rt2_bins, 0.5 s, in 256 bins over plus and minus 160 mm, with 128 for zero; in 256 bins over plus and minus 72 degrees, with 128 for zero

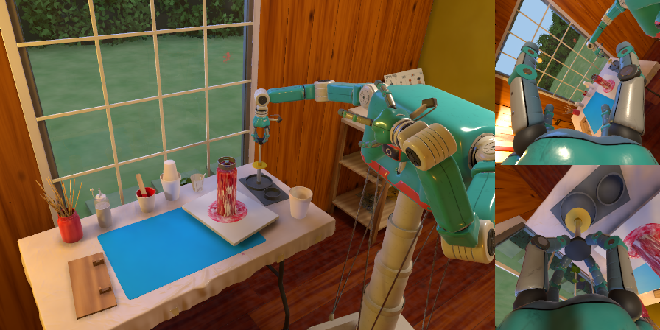R 319 -692 262, -2 0 -100, 95 32 -2, 34, tips 0 -23 123, 25 0 123, 0 24 123, -22 0 123. L 431 200 756, -13 -99 -11, -98 14 -14, 126, tips 0 73 123, 73 0 123, 0 -73 123, -73 0 123. Base. Camera 1008 892 1101, -32 -81 -50, -94 35 3

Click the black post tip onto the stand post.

0 133 138 168 127 125 119 154 128 112 130 147 128 132 128 147 131 109 128 131 128 128 128 128 128 128 0 128 128 128 128 128 128 128 128 128 128 128 128 128 128 128
